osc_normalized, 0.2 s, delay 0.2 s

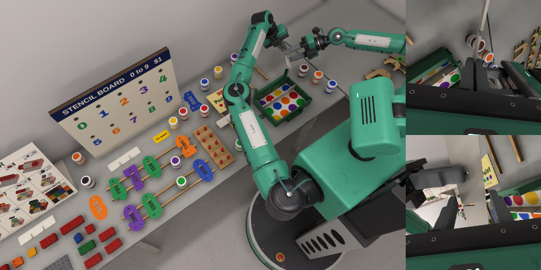R 581 -249 181, 43 79 -44, -22 -38 -90, 52. L 627 -256 191, -29 -50 -82, -39 -72 57, 2. Base. Camera 4 526 1221, 40 -20 -89, -55 -83 -7

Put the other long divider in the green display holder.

[-0.050, -0.089, 0.040, -0.013, 0.000, 0.000, 0.06, -0.054, 0.032, -0.007, 0.025, -0.049, -0.083, 1.00, 0.000, 0.000, 0.000]
